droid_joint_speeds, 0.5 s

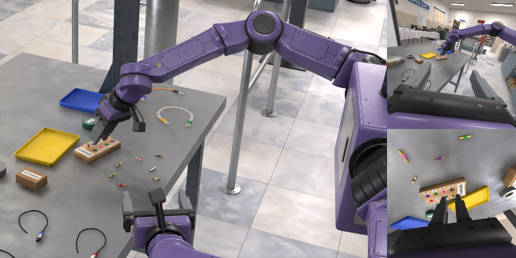R joints 108 12 46 60 87 58 -122, 724 -149 61, 46 -9 -88, 42 90 13, 22. L joints 126 94 44 109 13 -62 99, 481 279 197, 35 -93 -7, -94 -35 1, 94. Torso joints 720. Camera 285 1258 894, 12 -87 -48, -98 -18 9

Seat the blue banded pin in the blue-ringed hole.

[0.23, 0.44, -0.01, 1.01, -1.13, -0.13, 2.93, 0.77, 0.00, 0.00, 0.00, 0.00, 0.00, 0.00, 0.00, 0.00, 0.001]
